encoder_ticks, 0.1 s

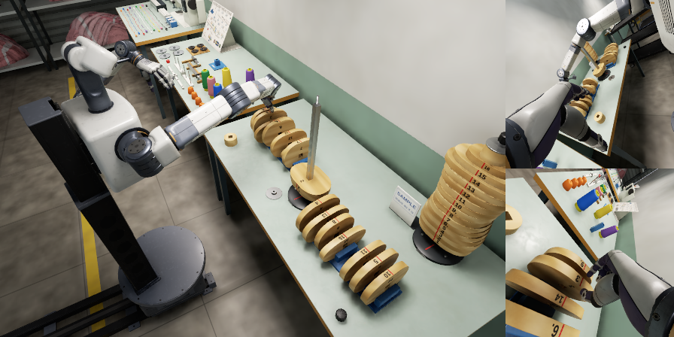R joints 103 6 -137 46 -16 36 103, 759 -39 173, 33 -7 -94, 23 97 0, 15, tips 15 26 124, 16 68 125, 6 43 74, -10 40 66, -22 39 60. L joints 6 69 26 130 121 -78 -26, 355 251 334, 12 -32 -94, -32 88 -34, 96, tips 15 12 123, 21 -106 124, 4 -106 125, -13 -107 122, -28 -104 102. Torso joints 594. Base. Camera -110 -998 998, 44 58 -69, 76 -65 -6
3223,2121,486,2573,1871,2453,3216,15,15,26,124,16,68,125,6,43,74,-10,40,66,-22,39,60,2118,2829,2348,3523,3427,1163,1754,96,15,12,123,21,-106,124,4,-106,125,-13,-107,122,-28,-104,102,594,0,0,2048

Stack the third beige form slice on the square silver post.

3198,2131,523,2571,1818,2447,3232,15,15,26,124,16,68,125,6,43,74,-10,40,66,-22,39,60,2121,2833,2345,3522,3429,1165,1755,96,15,12,123,21,-106,124,4,-106,125,-13,-107,122,-28,-104,102,593,0,0,2048
